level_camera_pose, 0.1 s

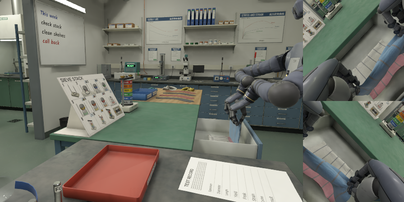R 506 306 1256, 8 100 0, -99 8 5, 0, tips 16 37 123, 22 48 125, 4 51 123, -12 43 119, -28 49 109. L 464 307 1072, 8 100 -4, 89 -9 -45, 0, tips 15 -34 123, 21 -48 125, 3 -45 124, -12 -47 122, -27 -49 109. Base. Camera 1150, 0 18 98, 100 -1 0
R626576564508600500401508505000t500500500i500500500m500500500r500500500l500500500 L616577518508600496589491455000t500500500i500500500m500500500r500500500l500500500 B500500500

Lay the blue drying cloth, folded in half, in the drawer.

R626579564508600499400508505000t503529486i497481490m500495497 L615579518507600496589492455000t504470487i497520491m502506496
